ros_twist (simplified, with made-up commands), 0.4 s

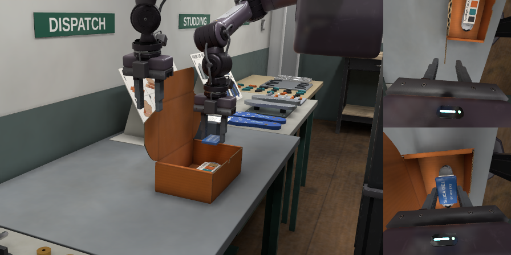R 358 -46 125, 0 0 -100, -100 0 0, 44. L 449 165 247, 0 -11 -99, -100 0 0, 40. Base. Camera -47 1068 477, 38 -89 -27, -92 -40 4

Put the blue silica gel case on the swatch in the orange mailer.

right_twist: {linear: {x: 0.004, y: 0.104, z: -0.142}, angular: {x: 0.00, y: 0.00, z: -0.03}}
right_gripper: {position: 0.039}
left_twist: {linear: {x: 0.000, y: 0.003, z: 0.000}, angular: {x: 0.00, y: 0.00, z: 0.00}}
left_gripper: {position: 0.040}
cmd_vel: {linear: {x: 0.000, y: 0.000}, angular: {z: 0.000}}
